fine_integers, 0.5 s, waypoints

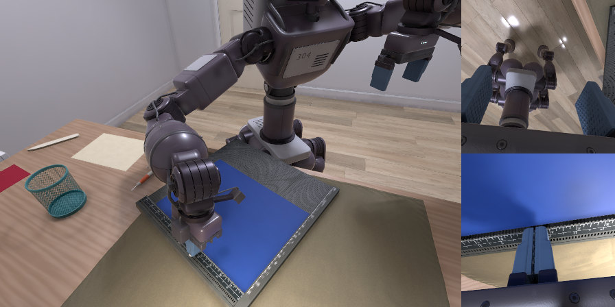R 675 -589 36, 9 -18 -98, 91 42 0, 1. L 585 -34 254, 0 0 -100, 0 -100 0, 94. Camera 949 -585 491, -74 24 -63, 36 93 -7
67537,-58903,3648,15917,25049,-1566,63,58466,-3386,25394,31413,-13,-3,9400

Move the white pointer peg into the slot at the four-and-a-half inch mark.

67278,-59016,3448,15906,25023,-1572,1,58468,-3373,25376,31413,-10,-6,9400
